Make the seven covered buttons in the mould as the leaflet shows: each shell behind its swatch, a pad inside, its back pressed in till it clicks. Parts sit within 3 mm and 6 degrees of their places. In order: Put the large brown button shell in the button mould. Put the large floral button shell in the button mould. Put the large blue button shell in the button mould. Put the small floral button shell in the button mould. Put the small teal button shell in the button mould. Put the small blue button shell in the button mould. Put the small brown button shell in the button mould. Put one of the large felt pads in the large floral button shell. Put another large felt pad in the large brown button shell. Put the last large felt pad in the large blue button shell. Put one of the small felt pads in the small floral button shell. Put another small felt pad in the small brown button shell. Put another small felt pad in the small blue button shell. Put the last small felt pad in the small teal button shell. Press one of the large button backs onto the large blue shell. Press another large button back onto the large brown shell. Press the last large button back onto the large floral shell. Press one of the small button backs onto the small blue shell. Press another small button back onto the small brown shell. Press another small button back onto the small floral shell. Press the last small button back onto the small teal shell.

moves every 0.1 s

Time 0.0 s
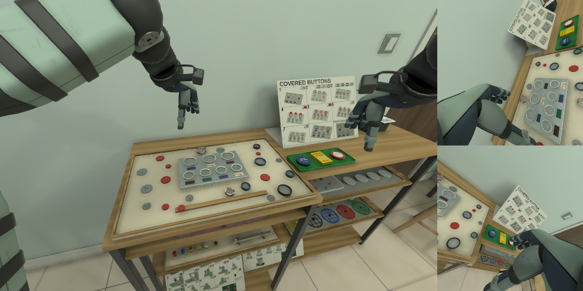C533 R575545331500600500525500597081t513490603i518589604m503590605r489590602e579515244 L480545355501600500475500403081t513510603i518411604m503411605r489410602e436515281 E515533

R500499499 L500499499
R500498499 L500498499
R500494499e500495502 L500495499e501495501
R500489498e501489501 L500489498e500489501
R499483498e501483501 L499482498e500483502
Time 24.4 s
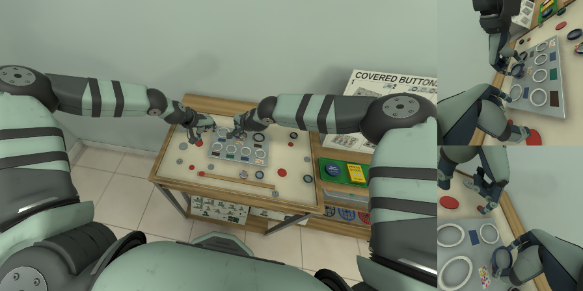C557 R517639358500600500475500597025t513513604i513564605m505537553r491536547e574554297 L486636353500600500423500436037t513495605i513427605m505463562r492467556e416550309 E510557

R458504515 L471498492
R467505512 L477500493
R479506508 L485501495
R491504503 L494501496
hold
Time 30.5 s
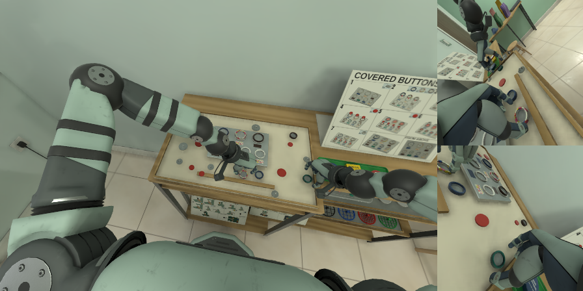C557 R583645312500600500488500599037t513505604i512573605m505537563r492533555e626565239 L524645318500600500400500497027t513488605i513433605m505463562r492466555e443555319 E510557

Le500502500
hold
hold
hold
hold
R498499500
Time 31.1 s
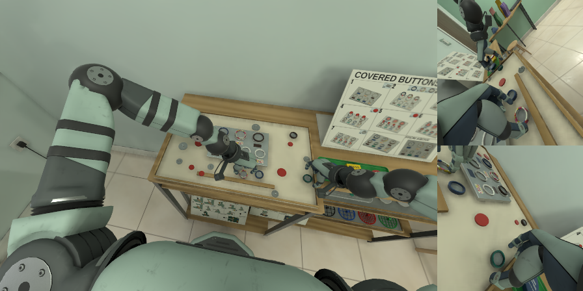C557 R583644312500600500488500599037t513505604i512573605m505537563r492533555e626564239 L523645318500600500400500497027t513488605i513433605m505463562r492466555e442555319 E510557

L498500499
hold
hold
hold
R498499499t500503500i500497500 L499504501
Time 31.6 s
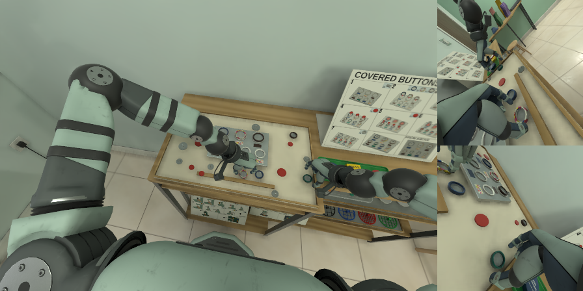C557 R583644312500600500488500599037t513505604i512573605m505537563r492533555e626563239 L523645318500600500400500497027t513488605i513433605m505463562r492466555e442555319 E510557

R497500499t500505500i500496500 L500508501
R498504499i500496500 L500509501
R499507499t500504500i500496500 L499506500
R499508499t500501500i500498500 L499503499
R499506499t500506500i501493500m500500499r500501499
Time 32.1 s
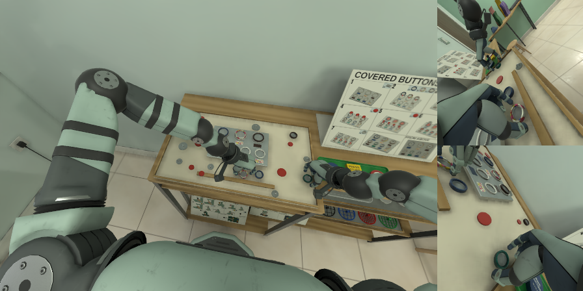C557 R582647312500600500488500599029t513510604i513568605m505537563r492533555e626564241 L523649318500600500400500497027t513488605i513433605m505463562r492466555e443557319 E510557

Rt500502500i500499500m499500500r500501500 L499500499
R499500499t500504500i500496500
Rt500499500i500502500r500500501
hold
Lt500498500i500502500
Lt500495500i500505500
L499500499t500495500
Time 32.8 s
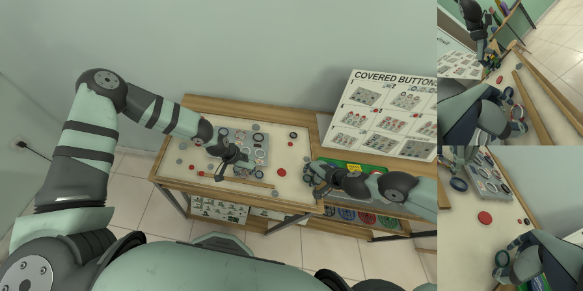C557 R582648312500600500488500599027t513512605i513566606m504537562r492534555e626564241 L523649319500600500400500497025t513487605i513435605m505463562r492466555e443557319 E510557

Lt500495500i500505500
Lt500495500i500505500
Lt500496500i500505500
Lt500498500i500501500
Lt500496499i500504499
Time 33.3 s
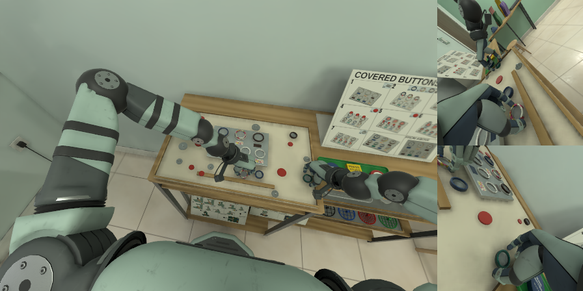C557 R582648312500600500488500599027t513512605i513566606m504537562r492534555e626564241 L523649318500600500400500497018t513482605i513440606m505463562r492466555e443557319 E510557

Lt500492498i501508498m500500498r500500498
L499496499t500489497i501512497m500500497
L499492500r500500498
L503488505500497500500t500489498m500500497r500500498
L509487512500493500500t501489498i502511498r500500498
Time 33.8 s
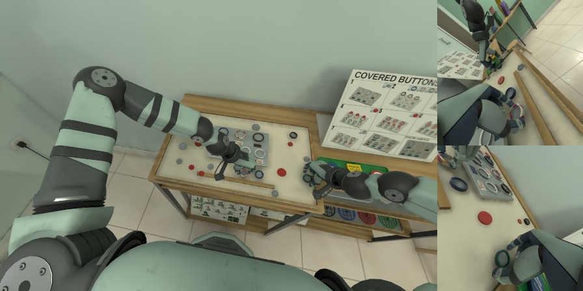C557 R582648312500600500488500599027t513512605i513566606m504537562r492534555e626564241 L524647319500600500400500495016t513480604i512441605m505463559r492466553e443556319 E510557

L519486522501488500500m500500497r500500498
L525486530501483500500r500500498
L529488535500481500500
L528493534500482500500i501512497m500500498r500500498e527506500
L521500526500486500500
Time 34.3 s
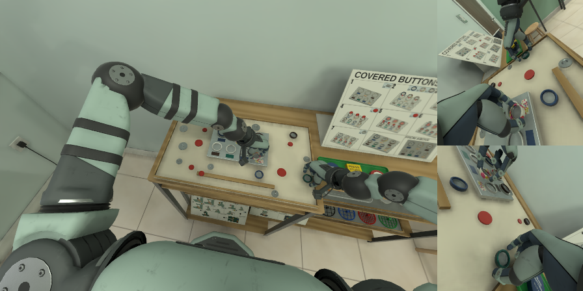C557 R582648312500600500488500599027t513512605i513566606m504537562r492534555e625564241 L535641333500600500405500470016t513480604i513441605m505463556r492466551e454554319 E510557

L513506517500490500500
L506505509501495500500m500499498r500499498
L501502502501498499500
hold
hold
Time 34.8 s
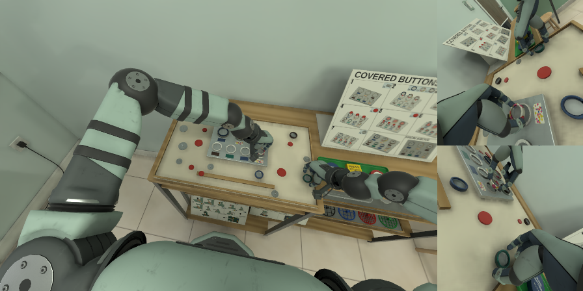C557 R582648312500600500488500599027t513512605i513566606m504537562r492534555e625564241 L540642340500600500409500458016t513480604i513441605m505462553r492465548e459557319 E510557

Li501511497r500499499
hold
L499501499
L499503498
L498505498
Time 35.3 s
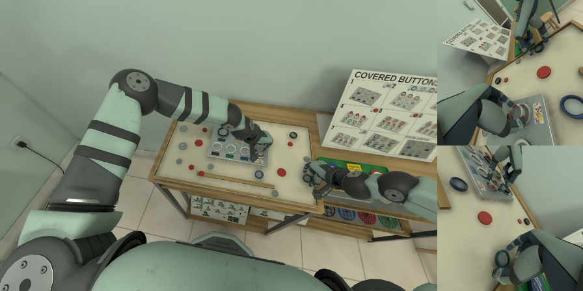C557 R582648312500600500488500599027t513512605i513566606m504537562r492534555e625564241 L540643339500600500409500458016t513480604i512442605m505462553r492464547e459557319 E510557

L498504498
L499503499
hold
hold
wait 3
L499498498
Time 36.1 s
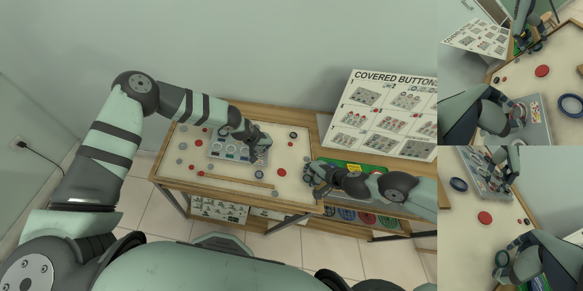C557 R582648312500600500488500599027t513512605i513566606m504537562r492534555e625564241 L540645339500600500409500459016t513480604i512442605m505462553r492464547e459558319 E510557

hold
L499499499
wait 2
R499500499t500502500i500498500m501500500 Lt500491498i501508498
R500501499t500505500i500495500 L499500499t500497500i500503500
R500501499 Lt500501500i500499500
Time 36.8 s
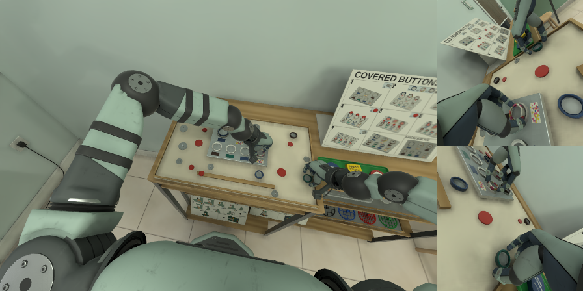C557 R582648312500600500488500599024t513514605i513565606m505537562r492534555e625564241 L540645339500600500409500458017t513481605i512441605m505462553r492464547e459558319 E510557

Rt500505500i500495500
Rt500504500i500495500 Lt500501500
Rt500504500i500495500 Lt500501500i500499500
Rt500504500i500494500 Lt500503500i500497500
Rt500503499i500496499 L498497499t500506500i500494500m500501503r500501502
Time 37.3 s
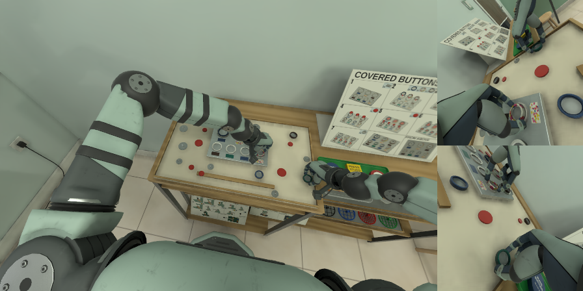C557 R582648312500600500488500599017t513518605i513559606m505537562r492534555e625564241 L540645339500600500409500458020t513483605i512439605m505462553r492464547e459558319 E510557

R499495499t500507498i501492498m500500498r500500498 L498493499m500500505r500501504
R497491500t500512497i501489496m500500497 L498490499t500503500m500500505r500501504
R490489503i501489497r500500497 L493489498m500500505r500501505
R481489507500499500500t501512497m500500497 L485489498m500501504r500501504
R468488513500498500500t501512498m500500497r500500498 L473489498500499500500m500501504r500501504
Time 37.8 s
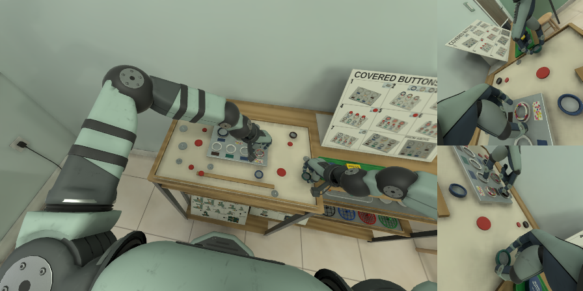C557 R578645314500600500487500599016t512519604i513558605m506537559r492534553e624561245 L537640339500600500409500459027t513488605i512434605m505463560r492466553e455555319 E510557

R456488518500497500500r500500498 L464490498500498500500
R450490520m500500497r500500498 L460491497500498500500e464492498
R449491521501498500500 L459493496500498500500e463494496
R450492520501497500500i502489497m500500498r500500498 L459494495e463495494
R450493520501497500500m500500498 L460495496500498500500e462495492
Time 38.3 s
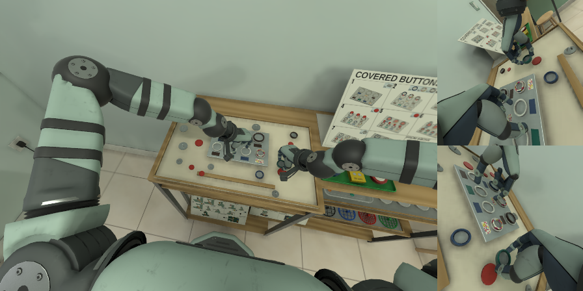C557 R555640324500600500483500598015t513519604i513558605m506537555r492534550e610551271 L518636337500600501410501456027t513488605i512434605m505464562r492466555e437550316 E510557

R449495520500497500500 L461496496e464497491
R449497521500497500500m500501498r500501498 L460498496499498500500e463498489
R450497521 L460498496e463500487
R450499520500498500500 L461499496500498500500e465503486
R451500520501497500500 L462499496e466503484
